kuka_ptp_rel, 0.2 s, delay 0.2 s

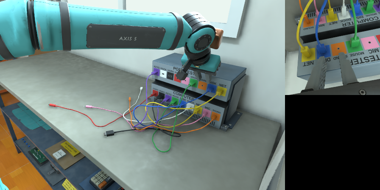R joints 26 -1 96 23 52 -37, 723 -255 207, 62 3 -78, -4 100 0, 25. Base. Camera 99 -491 465, 68 57 -46, 65 -76 1

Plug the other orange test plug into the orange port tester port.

PTP_REL {A1 -5.39, A2 -0.54, A3 -0.46, A4 -3.06, A5 2.56, A6 3.21}
GRIP(20.7)
